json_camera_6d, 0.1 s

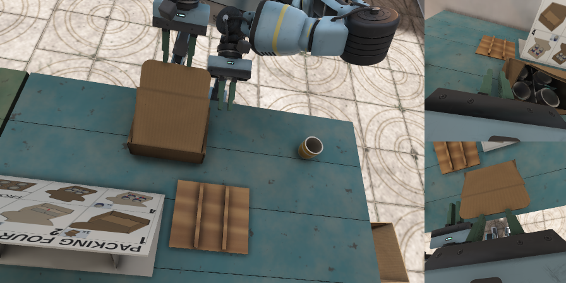R -80 -194 605, -17 69 70, -98 -13 -11, 44. L 34 -93 682, -9 99 6, -99 -9 -10, 14. Base. Camera 697, 16 -41 -90
{"right": {"position": [-0.080, -0.194, 0.605], "rotation": [-0.018, 0.713, -0.701, -0.985, -0.134, -0.112], "gripper": 0.044}, "left": {"position": [0.034, -0.093, 0.682], "rotation": [0.095, 0.071, -0.993, -0.991, -0.086, -0.101], "gripper": 0.014}, "base": [0.000, 0.000, 0.000]}

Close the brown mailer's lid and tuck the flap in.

{"right": {"position": [-0.080, -0.193, 0.605], "rotation": [-0.018, 0.713, -0.701, -0.985, -0.134, -0.112], "gripper": 0.044}, "left": {"position": [0.044, -0.047, 0.670], "rotation": [0.054, 0.184, -0.982, -0.968, -0.233, -0.096], "gripper": 0.014}, "base": [0.000, 0.000, 0.000]}
